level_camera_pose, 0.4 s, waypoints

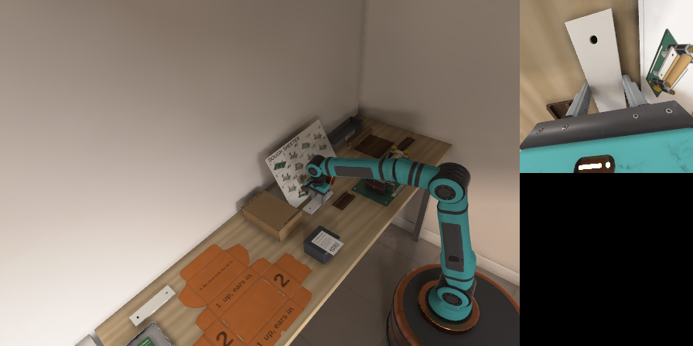R 135 1256 1226, 0 100 0, -72 0 69, 55. Base. Camera 1269, -8 64 76, 99 13 0
R534814556500600500428500569055 B500500500

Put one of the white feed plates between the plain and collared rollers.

R544800562501600498428502569047
